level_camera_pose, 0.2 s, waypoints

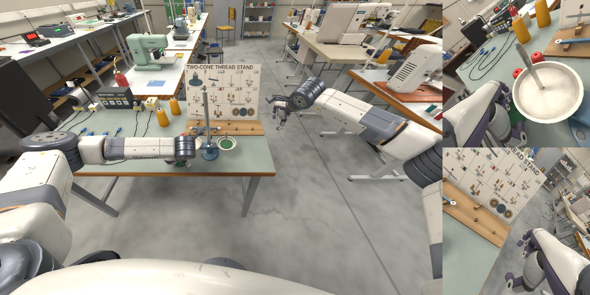R 245 416 523, 0 100 0, 0 0 100, 41, tips 15 8 117, 15 86 118, 6 44 74, -9 41 66, -22 39 59. L -189 558 413, 6 99 9, 84 0 -54, 32, tips 15 -15 110, 15 -79 110, 6 -44 71, -10 -41 63, -21 -40 57. Camera 558, 0 74 67, 100 0 0
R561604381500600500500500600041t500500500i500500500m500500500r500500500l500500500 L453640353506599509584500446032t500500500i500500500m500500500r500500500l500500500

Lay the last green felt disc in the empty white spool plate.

R561604381500600500500500600042m500500499 L453641353505600508584500446017t500497501i500504500l500500499
